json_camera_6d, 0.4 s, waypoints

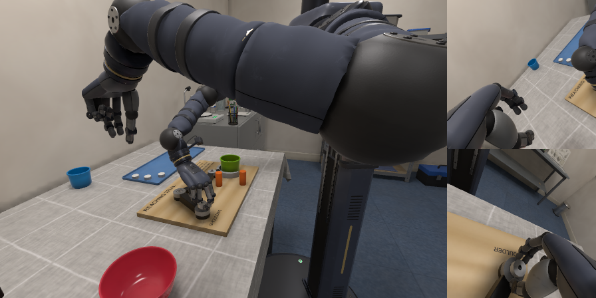R -70 170 701, 2 95 32, 77 19 -61, 33, tips 15 23 124, 24 71 125, 6 70 125, -10 40 66, -21 39 59. L -209 -33 453, -9 91 40, 78 31 -54, 35, tips 15 -21 125, 24 -72 126, 6 -72 126, -10 -40 66, -21 -39 60. Base. Camera 1185, -2 -95 -32
{"right": {"position": [-0.070, 0.170, 0.701], "rotation": [0.635, -0.258, 0.728, 0.772, 0.191, -0.606], "gripper": 0.033, "thumb": [0.015, 0.023, 0.124], "index": [0.024, 0.071, 0.125], "middle": [0.006, 0.070, 0.125], "ring": [-0.010, 0.040, 0.066], "little": [-0.021, 0.039, 0.059]}, "left": {"position": [-0.209, -0.033, 0.453], "rotation": [0.622, -0.264, 0.737, 0.778, 0.312, -0.545], "gripper": 0.035, "thumb": [0.015, -0.021, 0.125], "index": [0.024, -0.072, 0.126], "middle": [0.006, -0.072, 0.126], "ring": [-0.010, -0.040, 0.066], "little": [-0.021, -0.039, 0.060]}, "base": [0.000, 0.000, 0.000]}

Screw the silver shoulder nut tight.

{"right": {"position": [-0.070, 0.170, 0.699], "rotation": [0.190, -0.315, 0.930, 0.982, 0.040, -0.187], "gripper": 0.032, "thumb": [0.015, 0.023, 0.124], "index": [0.024, 0.070, 0.125], "middle": [0.006, 0.070, 0.125], "ring": [-0.010, 0.040, 0.066], "little": [-0.021, 0.039, 0.059]}, "left": {"position": [-0.209, -0.032, 0.452], "rotation": [0.622, -0.265, 0.737, 0.778, 0.313, -0.544], "gripper": 0.035, "thumb": [0.015, -0.021, 0.125], "index": [0.024, -0.072, 0.126], "middle": [0.006, -0.072, 0.125], "ring": [-0.010, -0.041, 0.065], "little": [-0.021, -0.039, 0.060]}, "base": [0.000, 0.000, 0.000]}
